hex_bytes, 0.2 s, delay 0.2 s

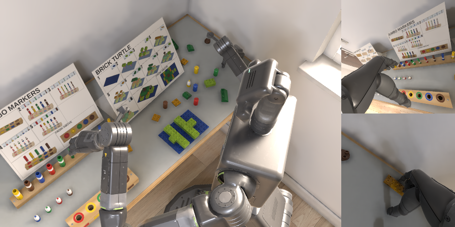R 350 1441 1222, 0 100 0, 75 0 66, 54, tips 15 0 124, 15 94 125, 6 44 75, -10 40 66, -21 39 59. L -212 1119 556, 0 100 0, 95 0 -32, 96, tips 15 12 123, 21 -106 124, 4 -106 125, -13 -107 122, -28 -104 102. Base. Camera 1455, 3 85 53, 100 -4 0

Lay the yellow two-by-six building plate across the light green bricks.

7FD83079E8008008008D68018677C07FF766767800800800800800800800800800800800800800800800000800800800800800800800800800800800800800800800800800800
